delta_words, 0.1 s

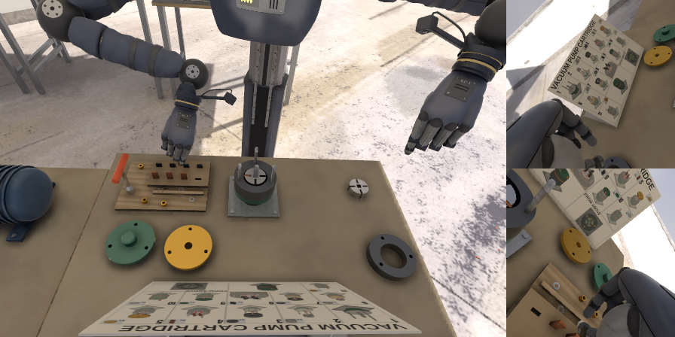R -158 550 506, -26 96 -7, 1 -7 -100, 1, tips 15 34 123, 16 55 123, 6 44 66, -10 41 59, -22 40 54. L 323 341 379, 0 100 -1, 62 1 78, 5, tips 15 -32 125, 15 -61 126, 7 -44 74, -10 -40 66, -21 -39 59. Base. Camera 1490, 5 75 66, 100 -6 0

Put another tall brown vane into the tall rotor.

R down 11 away 1 tipaway 0t500499500i500501500m500500501r500499500l501500501 L right 0t500501499i500500499m500500500r500500500l500500500 B500500500
